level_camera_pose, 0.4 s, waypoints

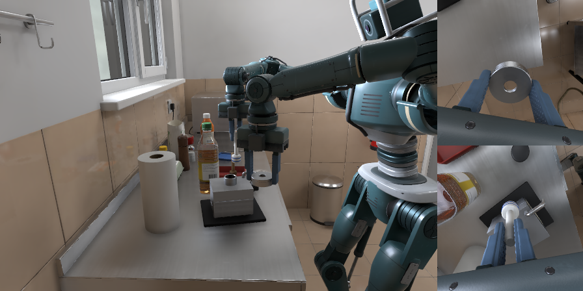R 54 257 975, 1 100 2, 96 0 -29, 13. L 97 269 644, 1 100 0, 87 -1 -48, 53. Base. Camera 1346, -1 28 96, 100 3 0
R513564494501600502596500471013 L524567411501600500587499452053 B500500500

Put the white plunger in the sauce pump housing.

R507565473500600501589501455000 L524567411501600500587499451044
